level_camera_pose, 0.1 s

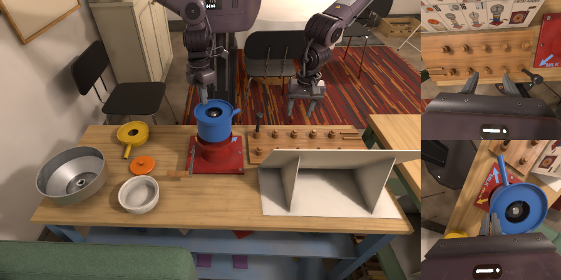R -44 476 676, 3 100 -6, 53 -6 -85, 3. L 294 531 661, 0 100 0, -98 0 19, 55. Base. Camera 691, -3 70 71, 100 4 0
R489619419503600494553494415003 L573633415500600500402500519055 B500500500

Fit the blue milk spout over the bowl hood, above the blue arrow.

R489622419504600494553493415000
